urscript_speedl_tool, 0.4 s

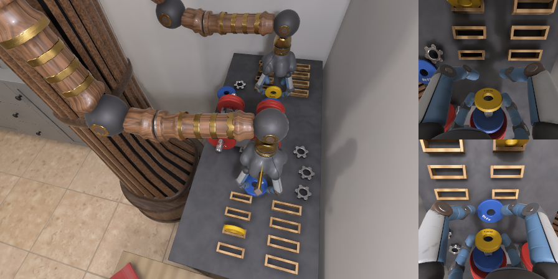R 100 733 319, 0 100 -1, -50 1 87, 89, tips 0 -53 178, 52 0 179, 2 56 179, -56 -2 179. L 208 734 724, 0 100 1, 86 -1 50, 79, tips 0 47 176, 41 0 174, 6 -51 177, -52 6 177. Base. Camera 1621, -8 84 54, 100 9 0

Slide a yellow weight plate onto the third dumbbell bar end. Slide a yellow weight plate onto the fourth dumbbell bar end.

speedl(in_tool([-0.015, 0.014, 0.010, 0.00, 0.00, 0.00]), a=5) # right
rq_move(159) # right
set_thumb([0.000, 0.000, 0.000]) # right
set_index([0.000, 0.000, 0.000]) # right
set_middle([-0.002, -0.004, -0.001]) # right
set_ring([0.005, 0.004, -0.003]) # right
speedl(in_tool([-0.018, -0.015, 0.009, 0.01, 0.00, 0.00]), a=5) # left
rq_move(166) # left
set_thumb([0.000, 0.011, 0.003]) # left
set_index([0.020, 0.000, 0.008]) # left
set_middle([0.000, -0.019, 0.008]) # left
set_ring([-0.019, 0.000, 0.008]) # left
set_base([0.000, 0.000, 0.000])
